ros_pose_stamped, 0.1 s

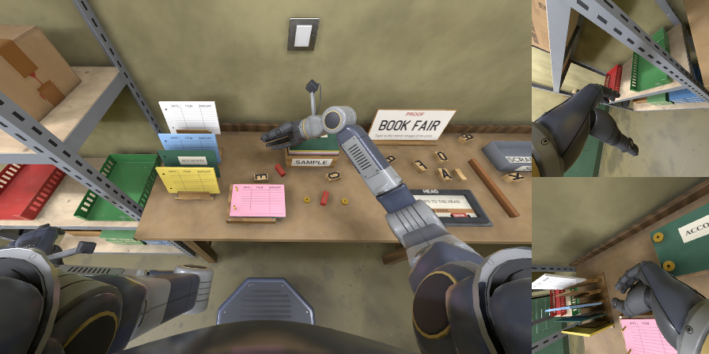R 570 2 167, -11 94 -32, 74 -14 -66, 16, tips 15 32 124, 21 62 126, 4 62 125, -13 62 121, -27 65 109. L 227 543 85, -7 34 -94, -85 -51 -13, 96, tips 15 12 123, 21 -106 124, 4 -106 125, -13 -107 122, -28 -104 102. Base. Head 0 56. Camera 104 0 627, 56 0 -83, 0 -100 0
right_pose: {position: {x: 0.5702, y: 0.0015, z: 0.1672}, orientation: {x: -0.728, y: -0.361, z: -0.196, w: 0.549}}
right_gripper: {position: 0.0157}
right_thumb: {thumb_x: 0.0148, thumb_y: 0.0317, thumb_z: 0.1244}
right_index: {index_x: 0.0206, index_y: 0.0623, index_z: 0.1256}
right_middle: {middle_x: 0.0044, middle_y: 0.0625, middle_z: 0.1253}
right_ring: {ring_x: -0.0126, ring_y: 0.0624, ring_z: 0.1213}
right_little: {little_x: -0.0275, little_y: 0.0645, little_z: 0.1091}
left_pose: {position: {x: 0.2271, y: 0.5432, z: 0.0852}, orientation: {x: -0.862, y: 0.475, z: 0.112, w: 0.135}}
left_gripper: {position: 0.0960}
left_thumb: {thumb_x: 0.0151, thumb_y: 0.0120, thumb_z: 0.1231}
left_index: {index_x: 0.0211, index_y: -0.1057, index_z: 0.1242}
left_middle: {middle_x: 0.0040, middle_y: -0.1062, middle_z: 0.1253}
left_ring: {ring_x: -0.0125, ring_y: -0.1069, ring_z: 0.1215}
left_little: {little_x: -0.0281, little_y: -0.1044, little_z: 0.1022}
base: {forward: 0.0000, left: 0.0000, turn_left: 0.000}
head: {pan: 0.001, tilt: 0.977}

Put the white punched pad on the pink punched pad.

right_pose: {position: {x: 0.5947, y: 0.0240, z: 0.1837}, orientation: {x: -0.696, y: -0.409, z: -0.251, w: 0.535}}
right_gripper: {position: 0.0154}
right_thumb: {thumb_x: 0.0146, thumb_y: 0.0318, thumb_z: 0.1244}
right_index: {index_x: 0.0206, index_y: 0.0622, index_z: 0.1255}
right_ring: {ring_x: -0.0126, ring_y: 0.0623, ring_z: 0.1214}
right_little: {little_x: -0.0274, little_y: 0.0645, little_z: 0.1091}
left_pose: {position: {x: 0.2270, y: 0.5431, z: 0.0853}, orientation: {x: -0.862, y: 0.475, z: 0.112, w: 0.135}}
